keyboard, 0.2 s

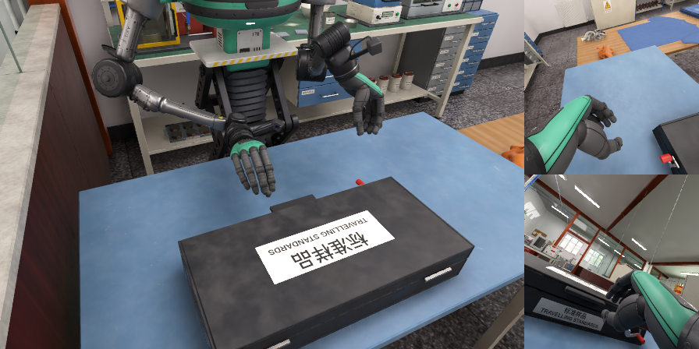R 15 453 542, 30 57 -76, 6 -81 -58, 21, tips 15 29 125, 21 64 125, 4 65 125, -13 65 121, -27 67 109. L 253 402 703, 3 90 -44, -85 -20 -48, 28, tips 15 -25 125, 21 -68 126, 4 -68 125, -13 -69 121, -27 -71 109. Base. Camera 546, 0 61 79, 100 -1 0

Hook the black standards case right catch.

R> a12 r2 s1 i3 e4 l2 index 0 1 0 ring 0 1 0 L> x1
